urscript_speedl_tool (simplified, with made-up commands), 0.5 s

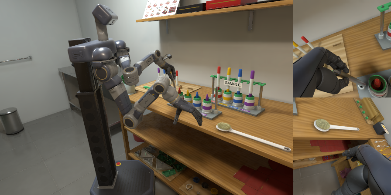R 158 472 843, 0 100 0, 100 0 -7, 96, tips 15 -12 123, 21 106 124, 4 106 125, -13 107 122, -28 104 102. L 162 403 1411, 20 97 -16, -63 1 -77, 6, tips 15 -35 124, 24 -56 126, 5 -57 125, -10 -43 56, -22 -42 51. Base. Camera 602, -3 36 93, 100 9 0

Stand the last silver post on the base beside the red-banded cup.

right: speedl(in_tool([0.000, 0.000, 0.000, 0.00, 0.00, 0.00]), a=5)
right: rq_move(0)
right: set_thumb([0.000, 0.000, 0.000])
right: set_index([0.000, 0.000, 0.000])
right: set_middle([0.000, 0.000, 0.000])
right: set_ring([0.000, 0.000, 0.000])
right: set_little([0.000, 0.000, 0.000])
left: speedl(in_tool([-0.024, 0.002, 0.011, 0.07, 0.06, 0.01]), a=5)
left: rq_move(255)
left: set_thumb([0.000, 0.000, 0.000])
left: set_index([0.000, 0.000, 0.000])
left: set_middle([0.000, 0.000, 0.000])
left: set_ring([0.000, 0.000, 0.000])
left: set_little([0.000, 0.000, 0.000])
set_base([0.000, 0.000, 0.000])
